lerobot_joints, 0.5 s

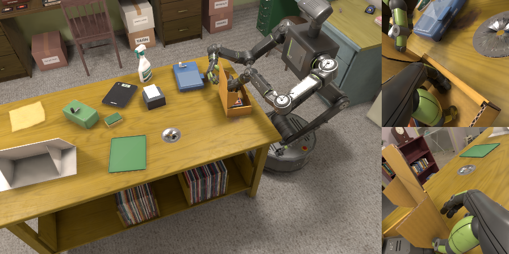R joints 39 14 -2 82 74 -87 16, 540 -98 889, -33 79 -51, 92 38 0, 45, tips 16 17 125, 24 77 125, 7 77 125, -10 41 66, -21 39 60. L joints 70 16 -86 101 40 -71 57, 469 -66 777, 2 2 -100, -85 52 -1, 31, tips 17 -24 124, 24 -71 125, 6 -71 125, -10 -40 66, -21 -39 60. Torso joints 313. Base. Camera 1121 1221 2125, -18 -62 -76, -95 31 -3
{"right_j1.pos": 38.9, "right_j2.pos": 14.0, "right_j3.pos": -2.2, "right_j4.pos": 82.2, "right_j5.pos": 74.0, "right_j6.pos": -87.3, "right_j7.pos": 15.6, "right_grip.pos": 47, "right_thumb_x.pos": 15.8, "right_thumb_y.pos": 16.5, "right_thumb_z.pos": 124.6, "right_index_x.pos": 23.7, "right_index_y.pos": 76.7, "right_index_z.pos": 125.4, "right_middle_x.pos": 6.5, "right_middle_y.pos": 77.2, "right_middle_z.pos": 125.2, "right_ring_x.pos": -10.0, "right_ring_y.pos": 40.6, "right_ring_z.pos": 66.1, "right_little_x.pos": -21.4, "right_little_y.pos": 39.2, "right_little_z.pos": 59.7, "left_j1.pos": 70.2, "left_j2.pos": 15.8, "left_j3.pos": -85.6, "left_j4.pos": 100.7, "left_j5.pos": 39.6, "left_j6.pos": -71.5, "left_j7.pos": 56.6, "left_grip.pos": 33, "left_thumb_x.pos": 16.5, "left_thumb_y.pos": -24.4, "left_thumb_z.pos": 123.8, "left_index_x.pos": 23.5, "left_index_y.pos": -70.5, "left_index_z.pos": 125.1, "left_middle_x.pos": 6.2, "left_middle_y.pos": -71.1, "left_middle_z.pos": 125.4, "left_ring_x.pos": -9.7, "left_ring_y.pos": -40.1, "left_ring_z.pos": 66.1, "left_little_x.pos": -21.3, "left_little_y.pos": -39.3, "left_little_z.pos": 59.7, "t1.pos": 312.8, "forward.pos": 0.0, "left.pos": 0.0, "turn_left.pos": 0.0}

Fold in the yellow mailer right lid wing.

{"right_j1.pos": 38.6, "right_j2.pos": 14.0, "right_j3.pos": -2.3, "right_j4.pos": 83.1, "right_j5.pos": 74.6, "right_j6.pos": -88.0, "right_j7.pos": 15.9, "right_grip.pos": 40, "right_thumb_x.pos": 14.9, "right_thumb_y.pos": 17.0, "right_thumb_z.pos": 124.7, "right_index_x.pos": 23.7, "right_index_y.pos": 69.7, "right_index_z.pos": 125.4, "right_middle_x.pos": 6.5, "right_middle_y.pos": 70.3, "right_middle_z.pos": 125.2, "right_ring_x.pos": -10.1, "right_ring_y.pos": 40.6, "right_ring_z.pos": 66.7, "right_little_x.pos": -20.5, "right_little_y.pos": 38.9, "right_little_z.pos": 59.5, "left_j1.pos": 69.6, "left_j2.pos": 15.5, "left_j3.pos": -86.5, "left_j4.pos": 99.7, "left_j5.pos": 40.2, "left_j6.pos": -71.7, "left_j7.pos": 56.0, "left_grip.pos": 33, "left_thumb_x.pos": 15.5, "left_thumb_y.pos": -24.0, "left_thumb_z.pos": 125.1, "left_index_x.pos": 23.7, "left_index_y.pos": -69.4, "left_index_z.pos": 125.6, "left_middle_x.pos": 6.2, "left_middle_y.pos": -71.1, "left_middle_z.pos": 125.4, "left_ring_x.pos": -9.7, "left_ring_y.pos": -40.1, "left_ring_z.pos": 66.2, "left_little_x.pos": -21.1, "left_little_y.pos": -39.3, "left_little_z.pos": 59.8, "t1.pos": 312.4, "forward.pos": 0.0, "left.pos": -0.1, "turn_left.pos": 0.0}
